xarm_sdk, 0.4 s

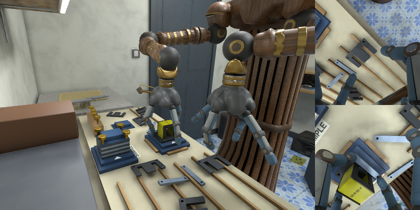R 623 78 74, 0 -10 -100, -100 -5 0, 75, tips 0 -47 179, 116 0 177, 0 48 179, -116 0 177. L 534 330 115, 0 0 -100, -100 -6 0, 88, tips 0 54 178, 146 0 158, 0 -54 179, -146 0 158. Camera 951 687 391, -42 -85 -31, -90 44 2
right.set_servo_cartesian([622.7, 78.2, 74.4, 180.0, -5.6, -87.2])
right.set_gripper_position(326)
right.move_thumb(0.0, -46.5, 178.9)
right.move_index(116.4, 0.0, 176.5)
right.move_middle(0.2, 48.0, 179.4)
right.move_ring(-115.7, 0.0, 177.3)
left.set_servo_cartesian([534.0, 329.6, 114.5, -179.8, -0.1, -86.8])
left.set_gripper_position(384)
left.move_thumb(0.0, 53.9, 178.5)
left.move_index(145.8, 0.0, 157.7)
left.move_middle(-0.1, -54.1, 178.8)
left.move_ring(-145.5, 0.0, 157.6)

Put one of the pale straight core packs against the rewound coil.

right.set_servo_cartesian([620.9, 83.6, 67.2, 180.6, -5.7, -87.3])
right.set_gripper_position(260)
right.move_thumb(0.0, -38.5, 175.9)
right.move_index(123.4, 0.0, 173.5)
right.move_middle(0.2, 35.0, 174.3)
right.move_ring(-123.7, 0.0, 173.3)
left.set_servo_cartesian([534.1, 329.5, 114.6, -179.8, 0.0, -86.8])
left.move_thumb(0.0, 53.8, 178.4)
left.move_index(146.1, 0.0, 157.9)
left.move_middle(-0.1, -53.9, 178.4)
left.move_ring(-145.8, 0.0, 157.4)
